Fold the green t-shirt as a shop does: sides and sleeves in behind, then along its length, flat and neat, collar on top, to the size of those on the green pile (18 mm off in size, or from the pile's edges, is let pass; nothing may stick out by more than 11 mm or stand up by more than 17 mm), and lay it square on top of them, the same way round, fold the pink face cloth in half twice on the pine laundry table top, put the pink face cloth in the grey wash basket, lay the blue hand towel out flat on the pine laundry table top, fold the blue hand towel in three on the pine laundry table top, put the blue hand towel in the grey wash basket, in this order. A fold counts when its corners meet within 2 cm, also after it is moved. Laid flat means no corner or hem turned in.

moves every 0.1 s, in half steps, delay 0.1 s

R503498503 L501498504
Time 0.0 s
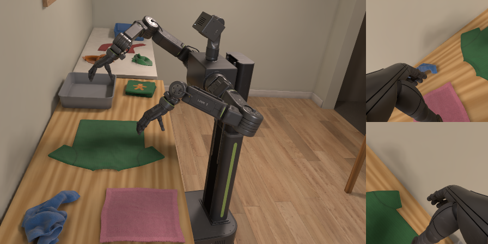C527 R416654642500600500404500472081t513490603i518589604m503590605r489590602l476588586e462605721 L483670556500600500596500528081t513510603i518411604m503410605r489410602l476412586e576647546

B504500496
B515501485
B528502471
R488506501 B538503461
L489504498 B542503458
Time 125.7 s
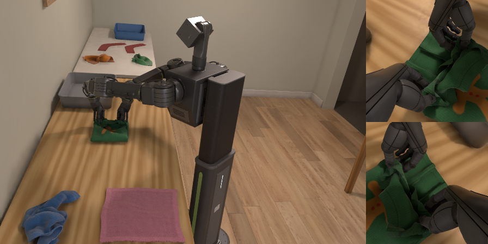C527 R435730680507579439454557568001t514536603i519550605m503550605r489545602l477546591e506660726 L406731677507579439472443423003t515465603i517449605m504450604r489455603l477453592e424657623

R502506518 L501504512e515506529
R501508520 L499504515500502500500e520510534
R501508520 L499506515
R500506516 L498506511
R501504514500502500500 L500504508
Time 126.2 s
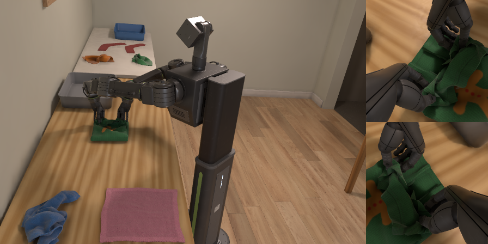C527 R434732684508578438454558568001t514536603i519550605m503550605r489545602l477546591e507661727 L405732680507579439471443423003t515465603i517449605m504450604r489455603l477453592e427659629

L503502503
hold
hold
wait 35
R500498502504500501500t501515493i498488496 L502498500504500499500t500484493i500512496m500505499
R501498504509500502500t500506497i499493498m500498499r500503500l500503500 L503498503508500500500t499493497i500507498m500502500r500497500l500497500
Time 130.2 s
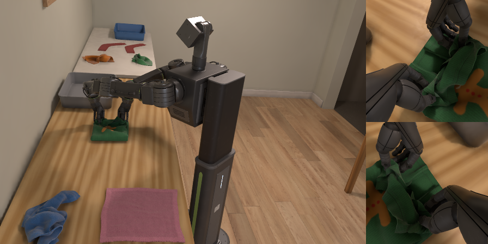C527 R434733686507578438455558568001t514536603i519550605m503550605r489545602l477546591e508661728 L405733681507579439471443423003t515465603i517449605m504450604r489455603l477453592e429660631

R501498504513498503500t499495501i499500500m500501500r500507500l499507500 L503496503513500501500t498504500i501501499m500498500r500494500l500495500
R501496504515498503500t499491502i500502500m500502501r500507500l500507500 L503494503515498503500t498508501i500499500m500498500r500494500l500494500
R500494502517500502500t498485501i500507500m500507500r500508500l501508500 L503494503519498502500t498513501i500494500m500493500r501492499l500493500
R500494502521500503500t499491501i500503500m500503500r500503500l501503500 L502492501521500501500t498509501i500496500m500497500r500496500
R500492500526500504500t499492500i500506500m500506500r500507500l500507500 L502490500525500502500t499510500i500493500m500493500r500493500l501493500
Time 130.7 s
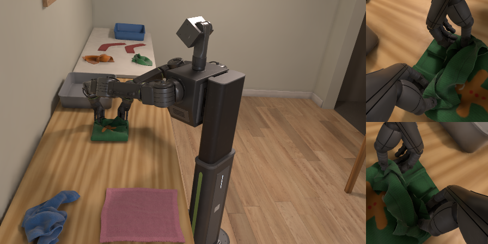C527 R434732687506584446454550573012t513528604i517552605m503552605r489552602l476554591e506659727 L405733683507584446472450418013t513473604i517447605m504448605r489448602l476447592e426659626

R500486498530500505500t500498500i500502500m500502500r500503500l500503500 L503486497528500504500t500502500i500498500m500498500r500497500l500496500
R501468496534500504500t500494500i500507500m500507500r500508500l500508500 L503468495534500504500t500505500i500494500m500493500r500492500l500492500
R503452493538500505500t500498500i500502500m500502500r500502500l500502500 L504450493538500505500t500501500i500498500m500498500r500497500l500497500e470472417
R503440493540500505500t500493500i500507500m500507500r500507500l500507500e468438469 L504440493540500505500t500507500i500493500m500493500r500493500l500492500e474466418
R502440491540500505500t500498500i500502500m500502500r500502500l500502500e464426459 L506438492540498503500t500502500i500498500m500498500r500498500l500498500e481472420
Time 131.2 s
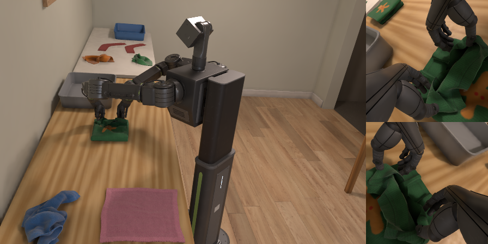C527 R433728688503594467452530582028t512519604i518560605m503560605r489560602l477562592e502653724 L404728683504594467473469409029t512482604i517440605m504440605r489439602l477438592e419654611

R502446483538500503500t500493500i500507500m500507500r500507500l501506500e461424448 L507446486538496503500t500507500i500493500m500493500r500493500l500493499e486488417
R504456474534502504500t500498500i500502500m500502500r500502500l500502500 L509456477533494502500t500502500i500498500m500498500r500498500l500499499e491492418
R504466466530504503500t500493500i500507500m500507500r500507500l500507500 L511466469530494503500t500507500i500493500m500493500r500493500l500493500
R505472460527504502500t500498500i500502500m500502500r500502500l500502500e466462434 L512470464527494502500t501502500i500498500m500498500r500499500l500498500
R507478459523504501500t500493500i500507500m500506500r500506500l500507500e465454422 L514476462523492503500t501507500i500494500m500494500r500494500l500494500
